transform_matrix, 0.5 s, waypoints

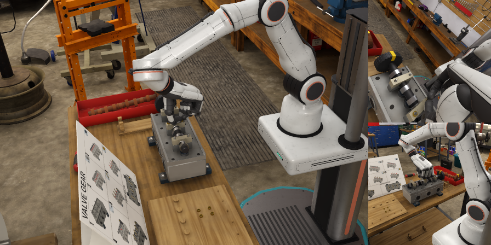R 513 0 152, 0 -1 -100, -90 -44 0, 0, tips 25 54 154, 26 78 157, 9 64 89, -15 61 79, -32 60 72. Base. Camera 758 1172 958, -17 -81 -56, -97 24 -5
matrix: 0.436 -0.900 0.001 0.513 -0.900 -0.436 -0.008 0.000 0.008 0.002 -1.000 0.152; gripper: 0.000; thumb: 0.025 0.054 0.154; index: 0.026 0.078 0.157; middle: 0.009 0.064 0.089; ring: -0.015 0.061 0.079; little: -0.032 0.060 0.072
base: 0.000 0.000 0.000

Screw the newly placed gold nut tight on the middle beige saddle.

matrix: -0.553 -0.833 0.000 0.517 -0.833 0.553 0.001 0.001 -0.001 0.000 -1.000 0.151; thumb: 0.025 0.062 0.150; index: 0.028 0.067 0.150; ring: -0.014 0.060 0.080; little: -0.031 0.060 0.072
